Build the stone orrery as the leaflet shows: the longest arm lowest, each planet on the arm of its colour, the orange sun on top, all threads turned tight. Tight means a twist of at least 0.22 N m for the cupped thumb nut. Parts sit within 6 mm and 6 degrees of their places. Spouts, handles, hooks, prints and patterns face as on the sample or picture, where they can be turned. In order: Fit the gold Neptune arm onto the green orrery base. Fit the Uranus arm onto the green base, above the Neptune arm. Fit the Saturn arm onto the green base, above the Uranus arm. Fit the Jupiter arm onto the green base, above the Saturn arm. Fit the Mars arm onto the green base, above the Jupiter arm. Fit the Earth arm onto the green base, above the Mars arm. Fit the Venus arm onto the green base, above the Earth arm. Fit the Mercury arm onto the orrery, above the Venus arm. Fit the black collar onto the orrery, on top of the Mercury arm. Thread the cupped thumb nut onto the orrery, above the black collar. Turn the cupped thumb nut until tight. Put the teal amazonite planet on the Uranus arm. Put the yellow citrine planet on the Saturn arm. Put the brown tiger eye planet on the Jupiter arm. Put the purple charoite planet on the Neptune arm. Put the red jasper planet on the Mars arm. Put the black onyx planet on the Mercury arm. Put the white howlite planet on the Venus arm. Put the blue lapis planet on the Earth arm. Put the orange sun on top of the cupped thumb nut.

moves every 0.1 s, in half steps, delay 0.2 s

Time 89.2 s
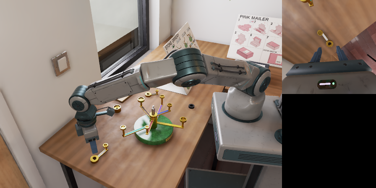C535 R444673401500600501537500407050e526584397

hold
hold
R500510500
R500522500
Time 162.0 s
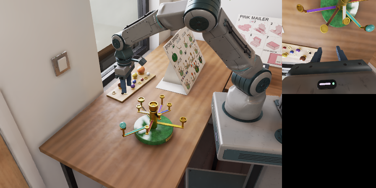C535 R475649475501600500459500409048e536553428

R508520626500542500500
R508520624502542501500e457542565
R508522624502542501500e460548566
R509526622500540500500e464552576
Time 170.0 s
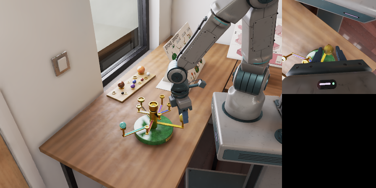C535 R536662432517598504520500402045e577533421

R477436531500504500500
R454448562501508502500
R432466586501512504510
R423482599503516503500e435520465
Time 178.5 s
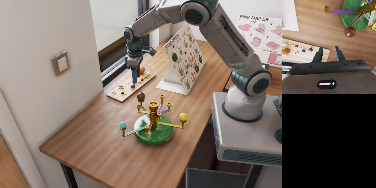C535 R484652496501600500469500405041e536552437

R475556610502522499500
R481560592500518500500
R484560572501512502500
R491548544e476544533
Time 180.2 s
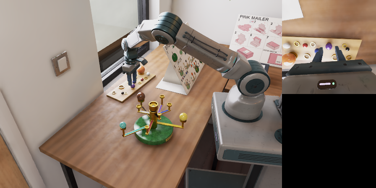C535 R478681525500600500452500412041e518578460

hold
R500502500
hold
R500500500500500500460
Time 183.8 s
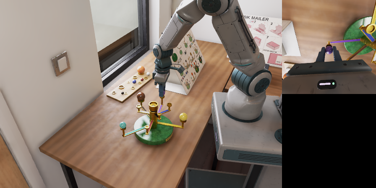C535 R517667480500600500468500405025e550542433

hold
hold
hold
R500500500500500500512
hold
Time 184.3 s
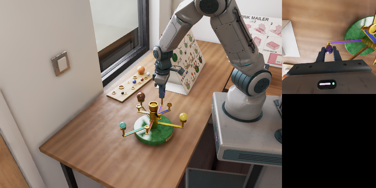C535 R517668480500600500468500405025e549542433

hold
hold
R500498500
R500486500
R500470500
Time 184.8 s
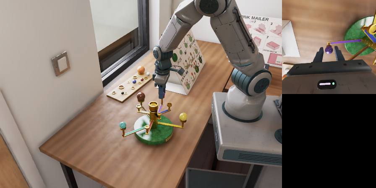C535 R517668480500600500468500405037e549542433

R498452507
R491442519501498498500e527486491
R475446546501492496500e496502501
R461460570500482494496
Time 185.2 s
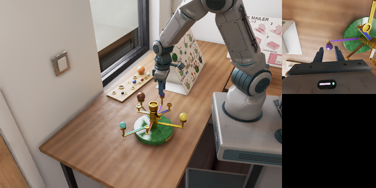C535 R516659482501600501469501405037e555539432

R449472596500468492500
R442480608499454490500
R441488615500442492500
R441498615498436494500e440550578
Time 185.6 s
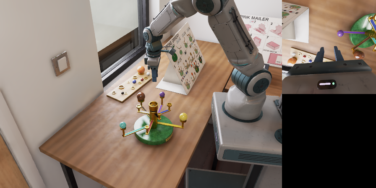C535 R505652500507600501491502400033e545545440

R446506618496434499500e448552586
R452518616494434502500
R464536615495438505500
R476552606496446509500
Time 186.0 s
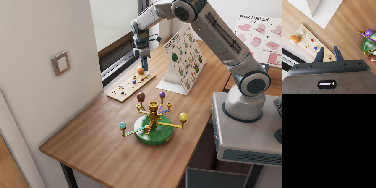C535 R494653525509600502538498408033e533556459

R490566579497460511500
R499570552497474511500
R501558527498488509500
R501540510
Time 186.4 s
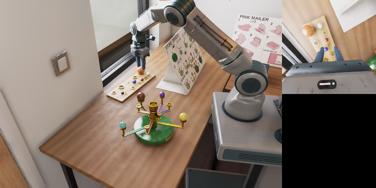C535 R491666543502600500565498424033e531566477

R500520500
hold
hold
hold
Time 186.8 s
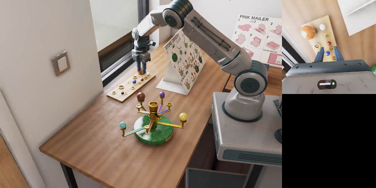C535 R491671544500600499566499425033e531568480

R500500500
R500506500
R500514500e491510496
R500528500
R500544500
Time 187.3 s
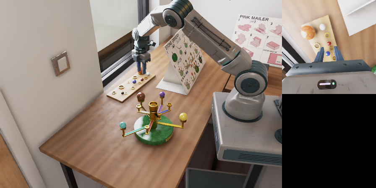C535 R491673544500600500566500425033e530569479

R502552499
R502546499
R500534500
R500520500
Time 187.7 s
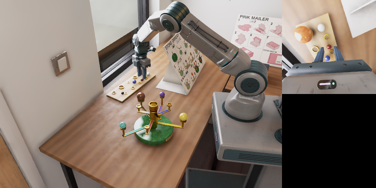C535 R491682544500600499566499425033e527574482

R500512500
hold
hold
R500498500500500500467
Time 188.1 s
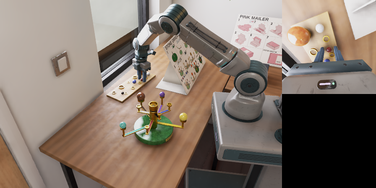C535 R491686544500600499566499425033e527575482

hold
hold
hold
hold
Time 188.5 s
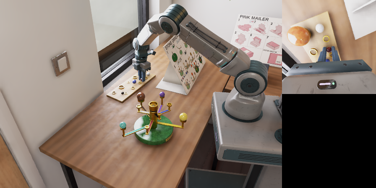C535 R491685544500600499566499425017e527575482

hold
R500488500
R499472498
R497446488
R495428472
R490420445e516444442
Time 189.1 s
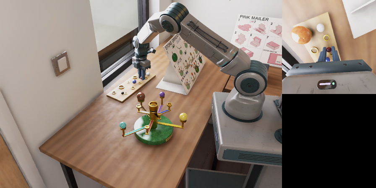C535 R491680543500600499566500425017e528572481

R486424417e516442426
R482436399
R484448391500498500500
R484458384500492500500
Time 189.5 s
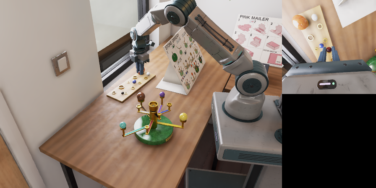C535 R488664527500600500566500425017e532559466

R486462382499486498500
R487466381499480498500e532462432
R489470381500474500500e535464435
R493474378500470500500e539466442
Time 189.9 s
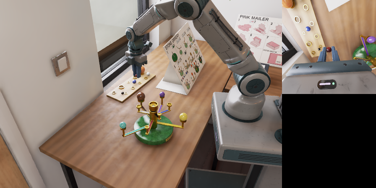C535 R485655502500600500573500431017e539549451

R497476377498466501500e541470450
R499480378498464499500
R503482379499462498500
R507486378500462500500
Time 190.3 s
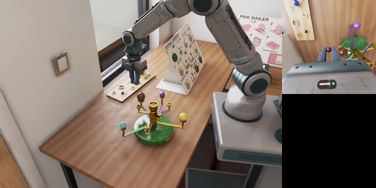C535 R484650476500600500587500451017e548543440

R511488377500462500500
R517492378500462500500
R522498378500464500500
R529504381498468501500e531490469
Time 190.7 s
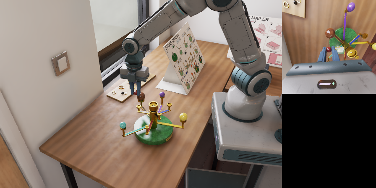C535 R487647450500600501598500478017e557538433

R532510386498474499500
R534516402499480498500
R534520423500484500500
R526522450
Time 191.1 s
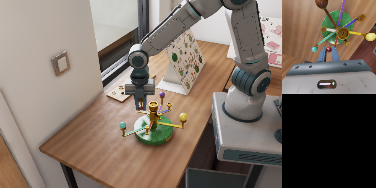C535 R493649426500600500600500498017e563536426

R515518471498496501500
R505512488
R501504498
hold
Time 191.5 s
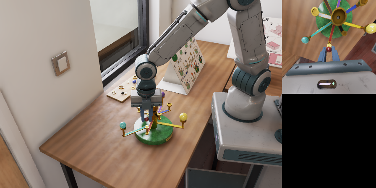C535 R497653418500600500600500503017e564536424

hold
R500510500
R502522499
R500530500
R500528500
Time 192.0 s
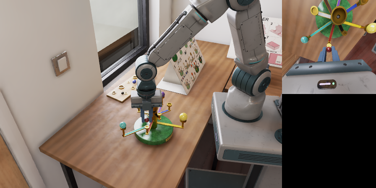C535 R497655418500600500600500502017e562537424

R500520500
R500514500
hold
R500502500
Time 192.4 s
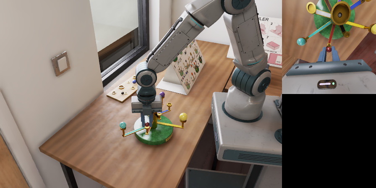C535 R498660418500600500600500502017e559539423

hold
hold
R500500500500500500512
hold
hold
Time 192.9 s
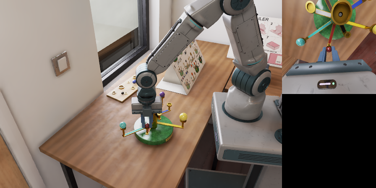C535 R497661418500600500600500502017e559539423

hold
R500492500
R500478500
R494462510500502500500
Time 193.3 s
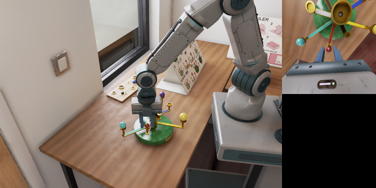C535 R497660418500600500600500502029e559539423

R487452528500504500500
R473456557500512500500
R459470587500524500500e484504517
R450486608499538498500
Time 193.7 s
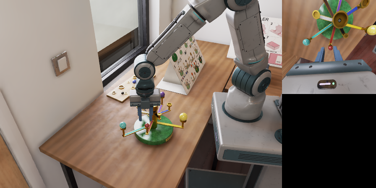C535 R494651424500600500600500498029e563536427

R447498619500548500500
R448508625502556499500
R450514625502562499500
R453520622500566500500e433540522
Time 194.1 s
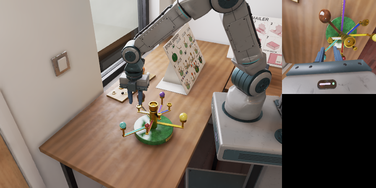C535 R483650449500600500594500465029e553540431

R455526621501566502500e432546526
R460530622501566502500e430552533
R462534622500564500500
R464538621500560500500
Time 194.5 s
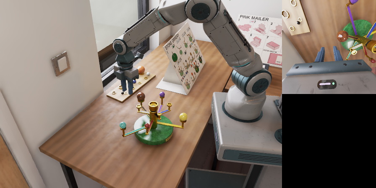C535 R474655475500600500566500425029e538550437

R467542620501556502500
R473542610502546501500
R477544595502534499500
R483540571500522500500
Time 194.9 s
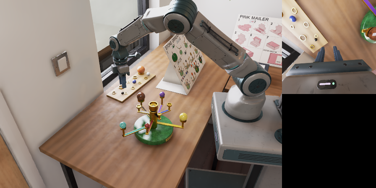C535 R466664500500600500531500405029e525564449

R491534544501512502500
R499520519
R499508504
hold
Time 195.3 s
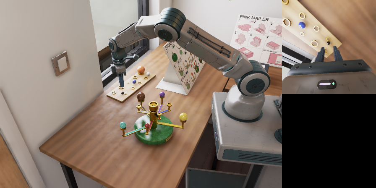C535 R464671511500600500520500402029e520572456

hold
hold
hold
R500516500e493512496
R500534500
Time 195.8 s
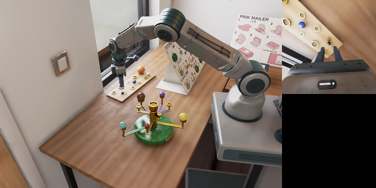C535 R464671511500600500520500402029e520572456

R500554500
R500560500
R502548499
R500530500
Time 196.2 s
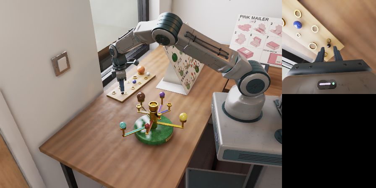C535 R464681511500600500520500402029e517577457

R500512500
hold
R500500500
R500500500500500500471
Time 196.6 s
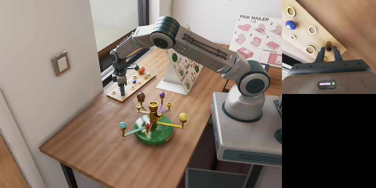C535 R464685511500600500520500402029e516579458

hold
hold
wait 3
R500486500
R501468498
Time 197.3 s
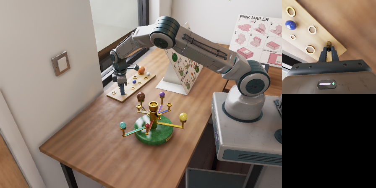C535 R464685511500600500520500402014e516579458

R508442490500494500500
R514420476500486500500e528444472
R527408452500478500500e542426456
R539410428500470500500e557414448
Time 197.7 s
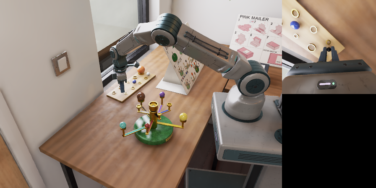C535 R465677509500600500523500403014e520571455

R551420412499464498500e568412445
R556432405499458498500e577418447
R558444398499456498500e582424451
R560454391499454498500e588430456
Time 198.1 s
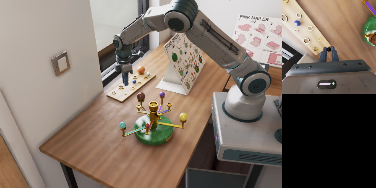C535 R474658494500600501545501411014e535553443

R562462391499452498500e590438464
R564468390499452498500e592446472
R564472388499454498500e589452479
R564478388499458498500e587460485
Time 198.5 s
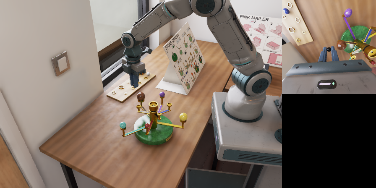C535 R487649471500600501573501431014e554539435

R564486388498462501500e580468491
R562492389498466501500
R557498400499474498500
R547506417499480498500
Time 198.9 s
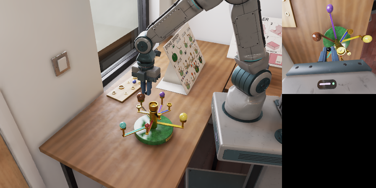C535 R501645447499600500590501456014e572532433

R532512442
R519514468500496500500
R507510486
hold
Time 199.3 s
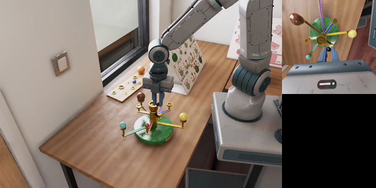C535 R510646431500600500595500467014e577530433

hold
R501500502
R501502502
R500512500
R500522500
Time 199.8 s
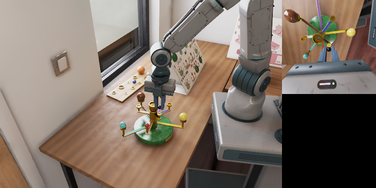C535 R510647430500600500595500468014e577530432

R498528501
R500528500
R500522500
R500514500
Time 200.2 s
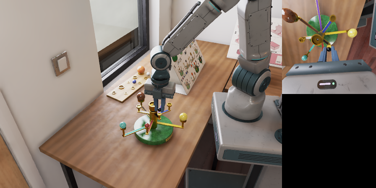C535 R510652431500600500595500468014e573532430

R500506500
R500502500
hold
hold
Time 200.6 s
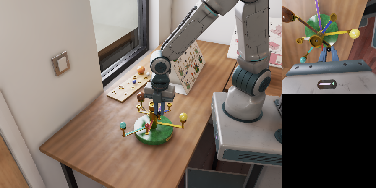C535 R510654430500600500595500468014e572532429

R500500500500500500512
hold
hold
hold
R500494500
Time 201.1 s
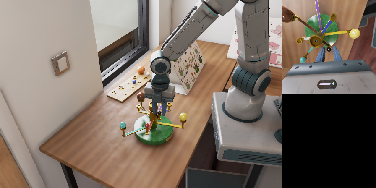C535 R510655430500600500595500468026e572532429

R500482500
R498464507500504500500
R493446520500510500500
R485442545502522501500
R475452579506534500500
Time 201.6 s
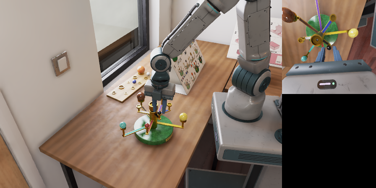C535 R510649431500600500594500466026e576531433

R470470605506546500511
R467488618506556500500
R471500619507564502500e453514494
R475508616505568503500e446518491
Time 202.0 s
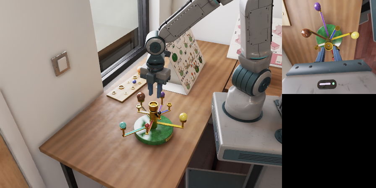C535 R505640449500600504581502441037e574531436

R479512611503570505500e441522497
R482514612503572505500
R483516610503574505500
R487520607503576505500
